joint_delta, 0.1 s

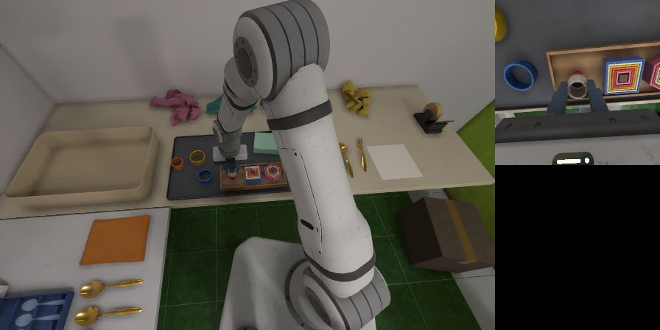R joints -40 36 118 -1 25 26, 415 297 870, 1 0 -100, 26 -97 0, 30. Torso joints 540. Camera -6 162 1559, 55 10 -83, 18 -98 0

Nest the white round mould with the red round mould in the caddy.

R500507501500492500490
